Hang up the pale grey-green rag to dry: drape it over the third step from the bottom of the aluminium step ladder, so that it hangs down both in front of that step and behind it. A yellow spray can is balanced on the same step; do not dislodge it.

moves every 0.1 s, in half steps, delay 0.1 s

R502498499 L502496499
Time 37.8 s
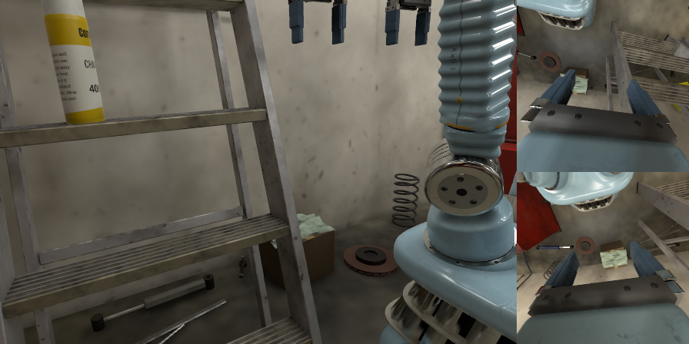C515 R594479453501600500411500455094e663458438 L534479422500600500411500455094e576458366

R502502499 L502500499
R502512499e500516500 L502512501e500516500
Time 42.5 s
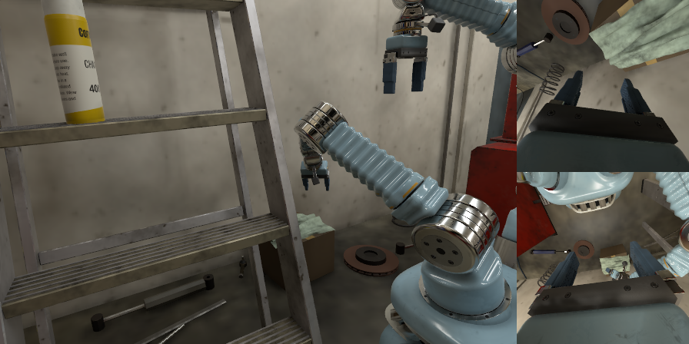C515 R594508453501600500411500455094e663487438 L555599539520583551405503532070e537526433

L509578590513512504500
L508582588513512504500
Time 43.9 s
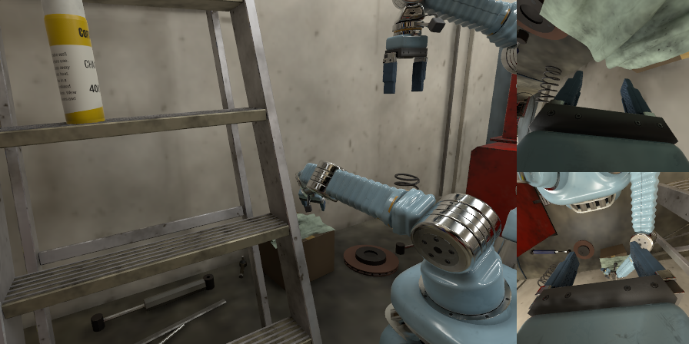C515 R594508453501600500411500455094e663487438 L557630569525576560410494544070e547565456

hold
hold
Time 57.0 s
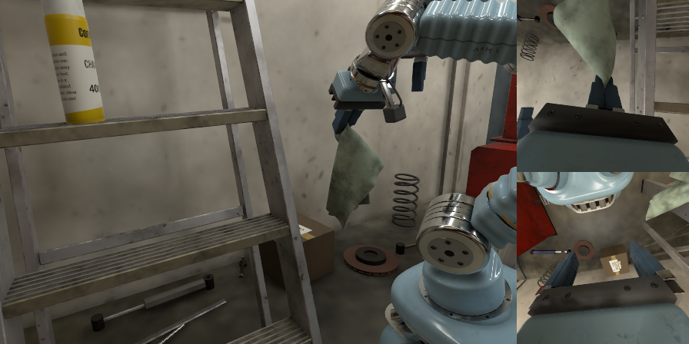C515 R594508453501600500411500455094e662487438 L541521408483570569402494482006e617506332

L424426432510484501500e466480509
L417428441510484501500e455476512
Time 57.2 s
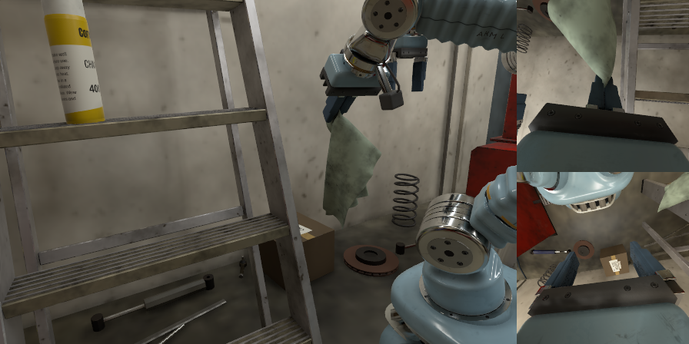C515 R594508453501600500411500455094e662487438 L534514401479568571403495477006e615505332

L411428447512484503500e443476510
L404430458512484503500e433474514
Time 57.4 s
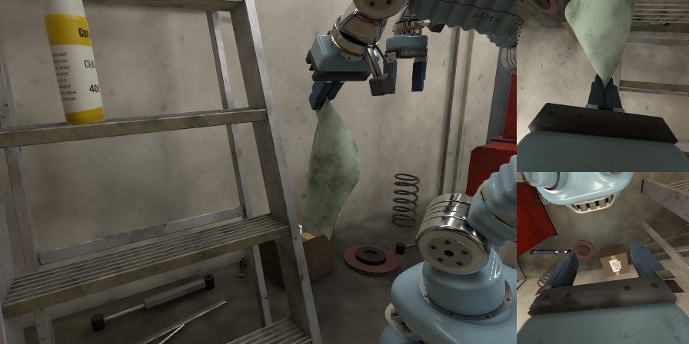C515 R594508453501600500411500455094e663487438 L525507395476565572404496472006e611503333

L401432467513486504500e426474518
L394434478514486502500
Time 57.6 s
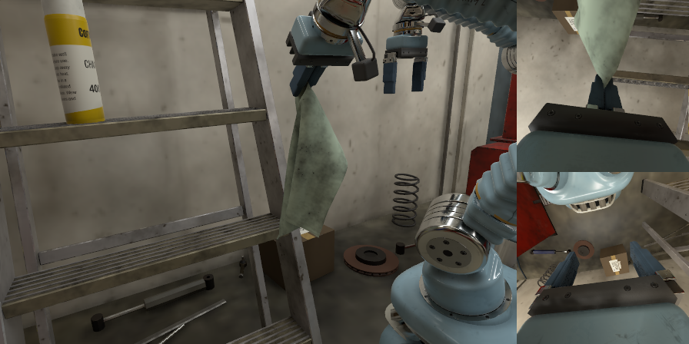C515 R594508453501600500411500455094e663487438 L516500391472562574406496467006e604500334

L391438487513486504500
L388440499513488504500
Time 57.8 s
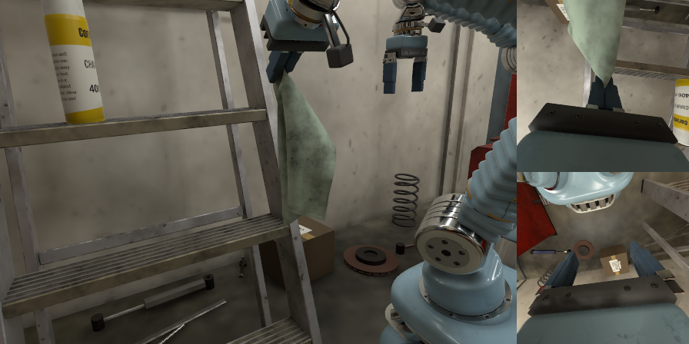C515 R594508453501600500411500455094e663487438 L505494389469558575407498463006e596498336

L387444509513488504500
L389452522512490503500
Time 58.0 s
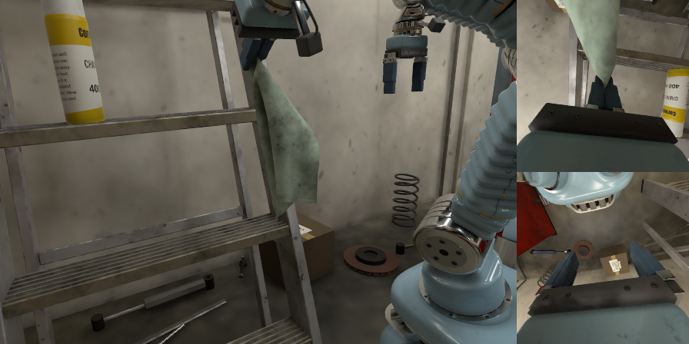C515 R594508453501600500411500455094e663487438 L494488389465554577408498460006e587496340

L396460534512490503500
L412472553509492505500
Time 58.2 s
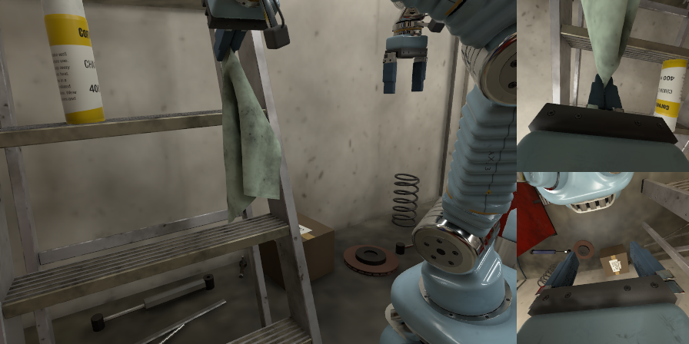C515 R594508453501600500411500455094e663487438 L483484391463551578410500457006e577494345

L430484569507496504500
L446494580
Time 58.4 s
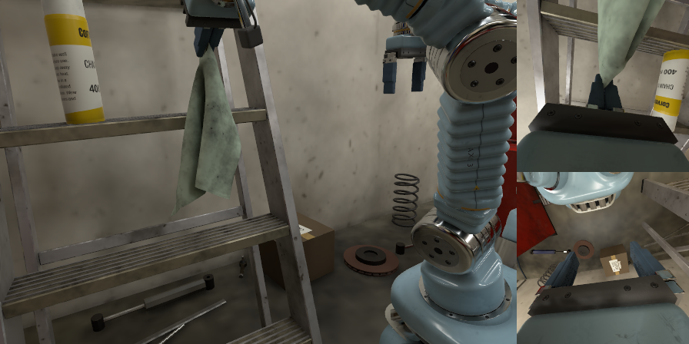C515 R594508453501600500411500455094e663487438 L475482396461548578411500455006e569493350

L453500582
L458504580
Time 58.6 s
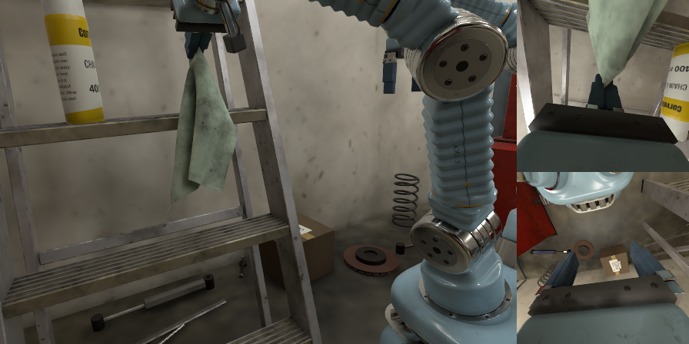C515 R594508453501600500411500455094e663487438 L470482405461547579411500455006e564493356

L461506576500498500500
L464508575498498499500
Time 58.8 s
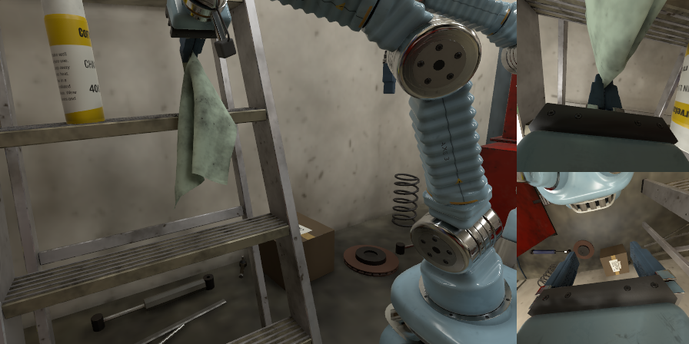C515 R594508453501600500411500455094e663487438 L465483413460547579411500455006e560492362

L467510572496498499500
L468518566494500498500
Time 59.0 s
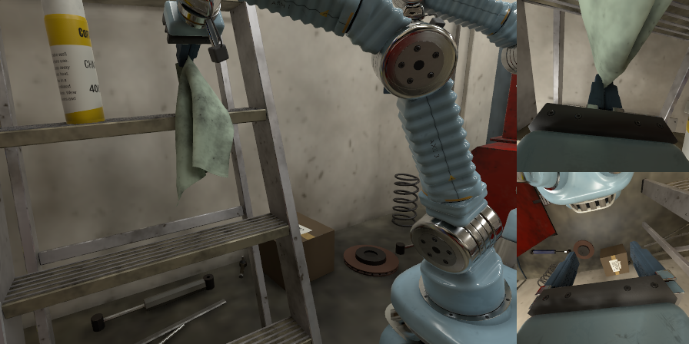C515 R594508453501600500411500455094e663487438 L462484420460548578411500455006e557492368

L470524562493500496500
L472536554487500494500
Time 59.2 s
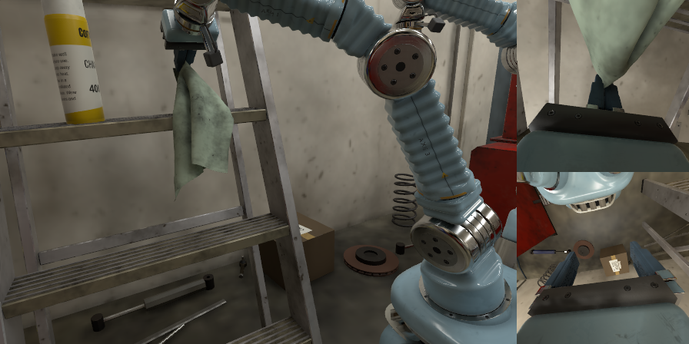C515 R594508453501600500411500455094e663487438 L458487427461551577411500455006e553493374

L478544548483500493500
L483554537482500491500
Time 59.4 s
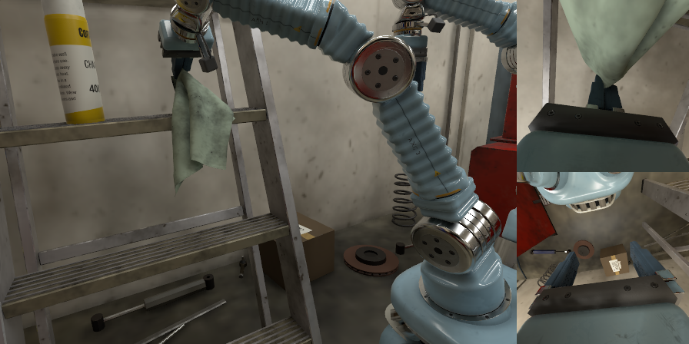C515 R594508453501600500411500455094e663487438 L455491432462555574411500455006e549495380

L490558526480500490500
L493560517480500490500
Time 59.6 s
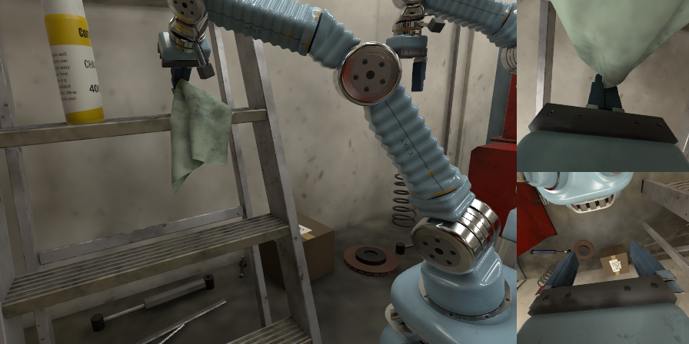C515 R594508453501600500411500455094e663487438 L454497436464561571411500455006e546497385

L497556510480500490500
L501536504
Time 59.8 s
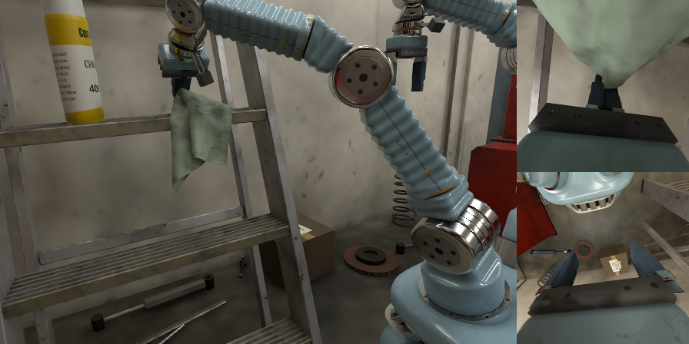C515 R594508453501600500411500455094e663487438 L453503438466567566411500455006e545498388

L502512501494500498500
L502496499498500499500
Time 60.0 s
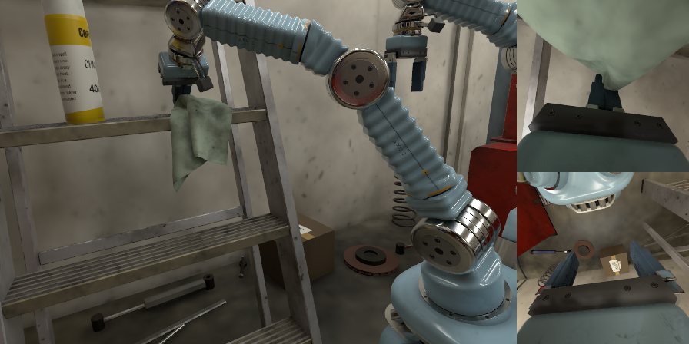C515 R594508453501600500411501455094e663487438 L453507438468570563411500455006e544498389

hold
hold
